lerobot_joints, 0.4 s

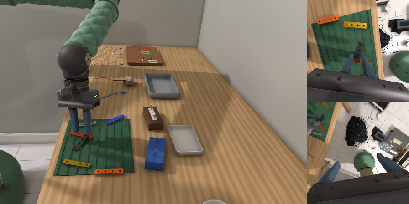R joints 95 29 -81 114 -82 98 -94, 641 18 269, 0 0 -100, 0 -100 0, 110. L joints 92 47 -103 101 82 -67 -8, 837 225 47, 20 -10 -97, -88 -44 -14, 28. Torso joints 626. Camera 1376 -110 498, -55 68 -49, 74 66 8
{"right_j1.pos": 95.3, "right_j2.pos": 29.1, "right_j3.pos": -81.4, "right_j4.pos": 114.2, "right_j5.pos": -81.6, "right_j6.pos": 98.2, "right_j7.pos": -94.0, "right_grip.pos": 100, "left_j1.pos": 92.0, "left_j2.pos": 47.2, "left_j3.pos": -103.2, "left_j4.pos": 100.9, "left_j5.pos": 81.8, "left_j6.pos": -66.6, "left_j7.pos": -8.3, "left_grip.pos": 25, "t1.pos": 626.4}

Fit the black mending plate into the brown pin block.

{"right_j1.pos": 95.3, "right_j2.pos": 29.1, "right_j3.pos": -81.4, "right_j4.pos": 114.2, "right_j5.pos": -81.6, "right_j6.pos": 98.2, "right_j7.pos": -94.0, "right_grip.pos": 100, "left_j1.pos": 90.2, "left_j2.pos": 46.9, "left_j3.pos": -103.5, "left_j4.pos": 100.3, "left_j5.pos": 80.3, "left_j6.pos": -65.2, "left_j7.pos": -8.1, "left_grip.pos": 25, "t1.pos": 626.5}
